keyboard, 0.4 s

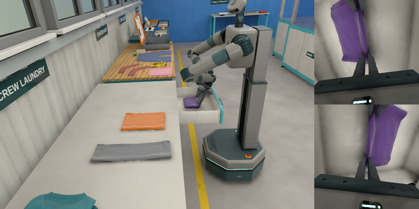R 332 937 1961, -37 93 2, -93 -37 5, 9. L 326 937 1811, -37 93 2, 93 37 -4, 10. Base. Camera 1632, -3 46 89, 100 6 0

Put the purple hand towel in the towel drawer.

R> a1 f1 s1 x4 L> x4
